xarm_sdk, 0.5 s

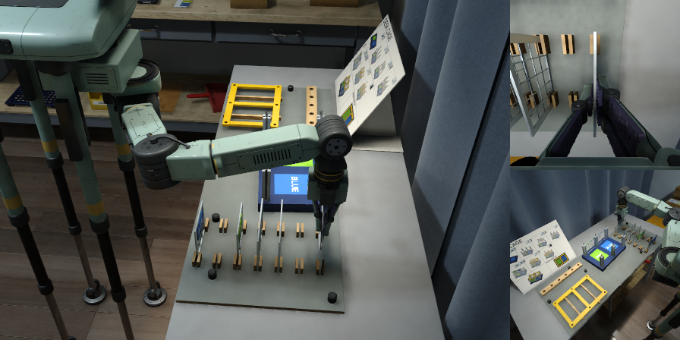R 721 -303 922, 0 0 -100, 100 -1 0, 3. Base. Camera 636 -1171 1767, -6 78 -62, 100 8 0
arm.set_servo_cartesian([720.7, -302.5, 921.7, -179.8, -0.2, 89.7])
arm.set_gripper_position(23)
base.move(0.0, 0.0, 0.0)

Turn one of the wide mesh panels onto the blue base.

arm.set_servo_cartesian([719.9, -302.5, 932.1, -179.8, -0.2, 89.7])
arm.set_gripper_position(0)
